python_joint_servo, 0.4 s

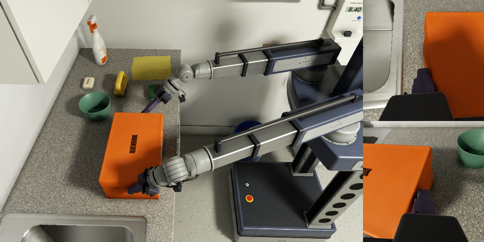R joints -15 81 114 12 -40 1, 792 66 122, 70 33 -63, 24 -94 -22, 0. L joints 24 128 120 26 -57 -29, 798 408 92, 65 -11 -75, 0 -99 14, 0. Torso joints 693. Camera 620 862 945, 1 -68 -74, -100 -2 1
right.servo_j([-0.267, 0.081, 0.114, 0.209, -0.697, 0.020])
right.gripper.move(0.000)
left.servo_j([0.418, 0.128, 0.120, 0.450, -0.993, -0.506])
left.gripper.move(0.000)
torso.move(0.693)

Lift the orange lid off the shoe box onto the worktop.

right.servo_j([-0.269, 0.081, 0.114, 0.214, -0.693, 0.019])
left.servo_j([0.415, 0.128, 0.120, 0.457, -0.993, -0.508])
torso.move(0.739)
